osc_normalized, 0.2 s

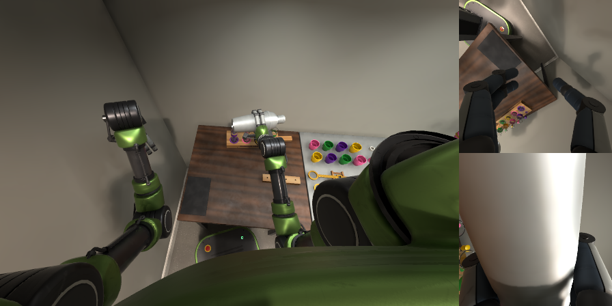R 590 -278 291, 99 -10 0, 0 0 100, 35, tips 0 -36 143, 12 16 143, -12 17 143. L 537 200 322, 0 0 -100, 90 43 0, 56, tips 0 37 146, 12 -35 146, -12 -35 146. Base. Head -15 60. Camera 98 -18 885, 48 -13 -87, -27 -96 0

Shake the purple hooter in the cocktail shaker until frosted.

[0.032, 0.407, -0.011, 0.007, 0.020, 0.200, 0.68, 0.000, 0.000, 0.000, 0.000, 0.000, 0.000, 0.000, 0.000, 0.000, 0.000, -0.016, 0.003, 0.004, 0.000, 0.000, 0.11, 0.000, 0.000, 0.000, 0.000, 0.000, 0.000, 0.000, 0.000, 0.000, 0.000, -0.003, 0.000, 0.000, 0.000]
